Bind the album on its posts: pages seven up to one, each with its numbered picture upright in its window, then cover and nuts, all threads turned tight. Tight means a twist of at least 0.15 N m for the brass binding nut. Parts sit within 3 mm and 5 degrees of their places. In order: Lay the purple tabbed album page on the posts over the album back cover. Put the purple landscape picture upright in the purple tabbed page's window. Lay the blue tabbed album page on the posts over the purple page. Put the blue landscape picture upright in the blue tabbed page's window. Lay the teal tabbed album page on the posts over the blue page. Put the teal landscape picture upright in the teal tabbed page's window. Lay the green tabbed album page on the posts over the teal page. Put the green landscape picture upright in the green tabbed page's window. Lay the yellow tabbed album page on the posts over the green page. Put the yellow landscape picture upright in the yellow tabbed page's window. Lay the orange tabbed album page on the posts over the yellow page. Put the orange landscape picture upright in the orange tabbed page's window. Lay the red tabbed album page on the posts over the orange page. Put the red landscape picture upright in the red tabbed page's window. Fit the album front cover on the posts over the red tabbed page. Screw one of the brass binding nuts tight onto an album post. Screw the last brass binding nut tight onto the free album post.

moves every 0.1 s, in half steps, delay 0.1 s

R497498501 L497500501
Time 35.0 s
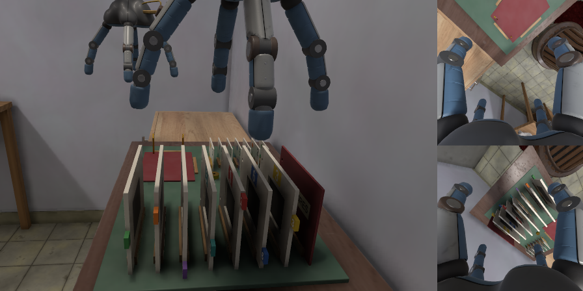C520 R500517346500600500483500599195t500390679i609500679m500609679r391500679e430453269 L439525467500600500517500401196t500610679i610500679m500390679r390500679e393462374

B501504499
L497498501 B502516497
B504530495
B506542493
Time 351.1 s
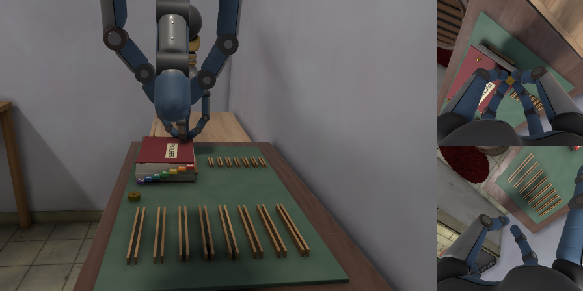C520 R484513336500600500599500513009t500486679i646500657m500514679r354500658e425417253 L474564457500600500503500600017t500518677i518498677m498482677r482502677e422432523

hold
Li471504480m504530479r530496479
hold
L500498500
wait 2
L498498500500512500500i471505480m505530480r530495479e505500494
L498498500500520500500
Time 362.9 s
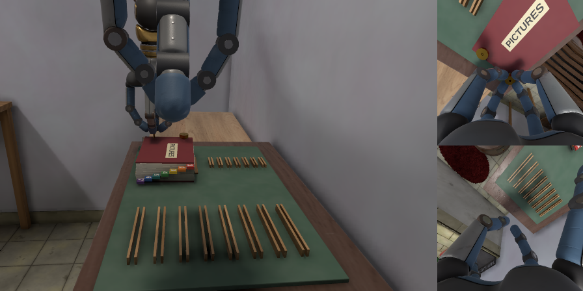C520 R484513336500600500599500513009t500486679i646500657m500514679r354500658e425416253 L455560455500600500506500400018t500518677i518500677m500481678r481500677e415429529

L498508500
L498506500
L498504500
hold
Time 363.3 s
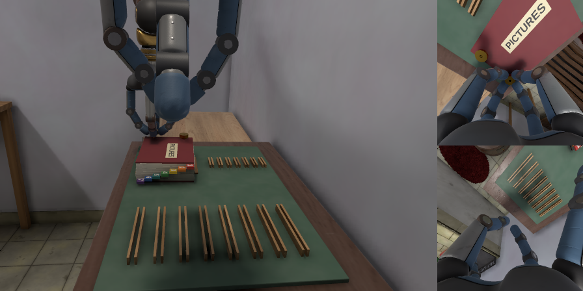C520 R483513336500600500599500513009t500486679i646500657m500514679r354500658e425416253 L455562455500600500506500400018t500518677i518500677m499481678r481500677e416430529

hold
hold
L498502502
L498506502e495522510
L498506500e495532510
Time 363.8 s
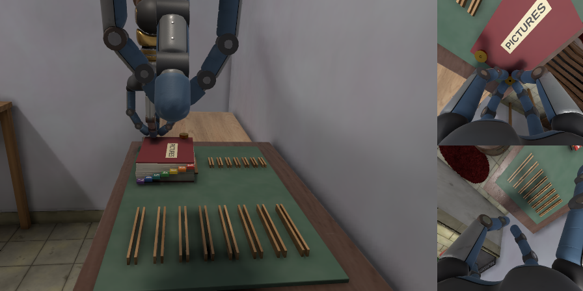C520 R483513336500600500599500513009t500486679i646500657m500514679r354500658e425416253 L455563455500600500506500400018t500518677i518500677m499481678r481500677e415432530

L498504500500506500500e495526510
L498500500500540498500e500506502
L498500500500578500500t500491495i485501492m501516491r515498492
L498500500500594500500e509486489
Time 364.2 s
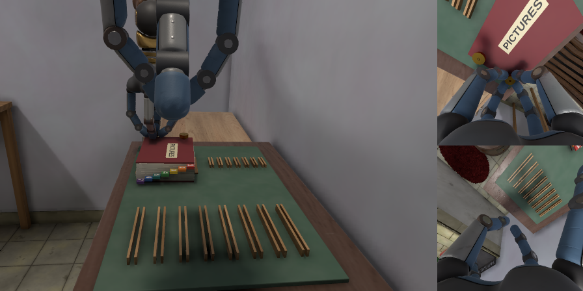C520 R483513336500600500599500513009t500486679i646500657m500514679r354500658e425416253 L455564455500600500484500401018t500518677i518499677m499481678r481500677e415434531

L498500500500596500500e512480485
L498500500500596500500e512482485
L500500500500596500500e512486485
L500500502498596500500e509486487
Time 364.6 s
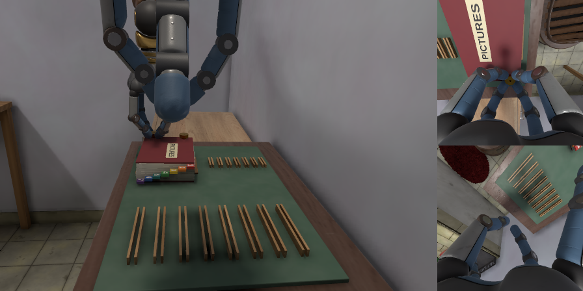C520 R484513336500600500599500513009t500486679i646500657m500514679r354500658e425416253 L455564455500600500422500437018t500518677i518500677m499481678r481500678e417429528

L500500502500596500500
L500500500500594500500e509488487
L500500500500594500500
L500500500500596500500e510488485
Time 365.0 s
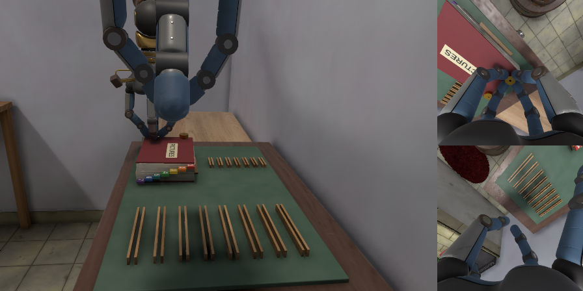C520 R483514336500600500599500513009t500486679i646500657m500514679r354500658e425416253 L455564455500600500400500505018t500518677i518500677m499481678r481500677e418426526

L500500500500596500500
L500500500500596500500e509490487
L500500500500596500500e512488483
L500500500500596500500
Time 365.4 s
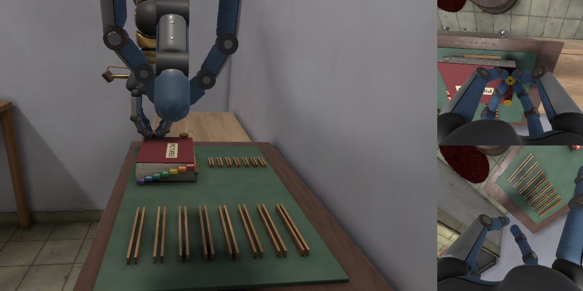C520 R483513336500600500599500513009t500486679i646500657m500514679r354500658e425416253 L455564455500600500430500571018t500518677i518500678m500481678r481500677e420422523

L500500500500596500500e510494485
L500500500500596500500
L500500498500596500500e510492485
L500500498500596500500
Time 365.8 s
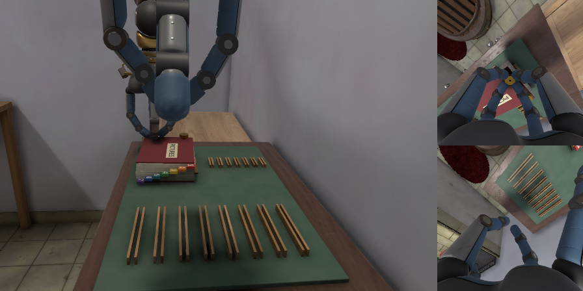C520 R483513336500600500599500513009t500486679i646500657m500514679r354500658e425416253 L455564455499600500496500600018t500518677i518500678m500481678r481500677e421420521

L498500500500596500500e507494489
L498500500498596500500
L498500498498596500500e507496489
L498500500500594500500
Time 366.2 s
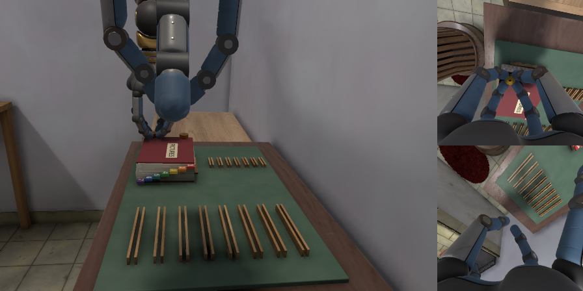C520 R484513336500600500599500513009t500486679i646500657m500514679r354500658e425416253 L455564455499600500564500577018t500518677i519500678m500481678r481500677e422417519

L498500500500594500500e507496489
L498500498500594500500
L498500498500594500500
L498500500498592500500e497522512
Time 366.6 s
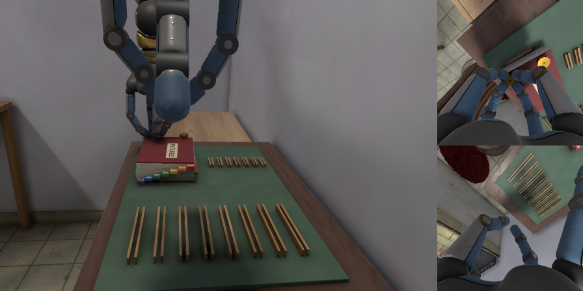C520 R484513336500600500599500513009t500486679i646500657m500514679r354500658e425416253 L455564455499600501599500515018t500518677i519500678m500481678r481500677e423416517

L498500500498590500500
L498500500498588500500
L498502500500590500500e507500491
L498500500500590500500
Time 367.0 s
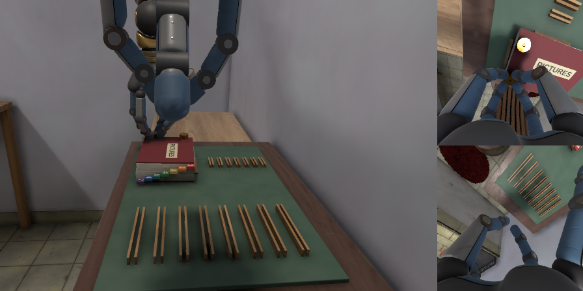C520 R483513336500600500599500513009t500486679i646500657m500514679r354500658e425416253 L455564455500600500586500449018t500518677i518500678m500481678r481500677e422417518

L498500500500560500500i485499491
hold
hold
hold
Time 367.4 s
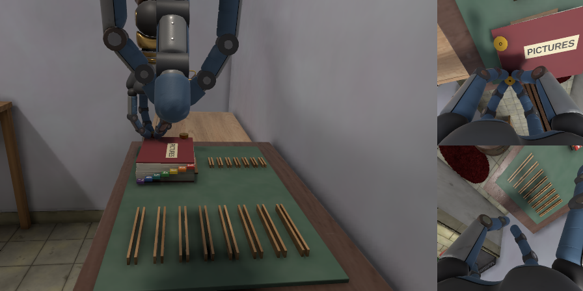C520 R484513336500600500599500513009t500486679i646500657m500514679r354500658e425416253 L455564455500600500562501422018t500518677i518500677m500481678r481500677e422417518

L498500500500512500500t500495498i491500496m500509496r508499496e497516512
L498498500500514500500t500499500i499500500m500501500r501500500e489536527
L498498500500474500500t500501500i501500500m500499500r499500500e472576557
L498498502500428498500t500502499i501500499m500499499r499500499e465590563
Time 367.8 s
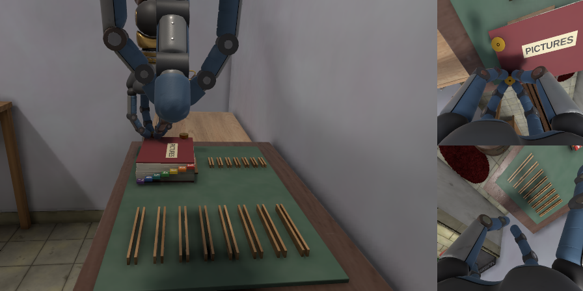C520 R484514336500600500599500513009t500486679i646500657m500514679r354500658e425416253 L455563455499600501560501420020t500519678i520499678m500479679r480499678e419425525

L498498502500408498500t500503499i501500499m500499499r498501499
L498498500500404498500t500503500i502500500m499498500r498501500
L498498500500404500500i502500500m499498500r498501500e493522511
L496498500500404500500m499499499
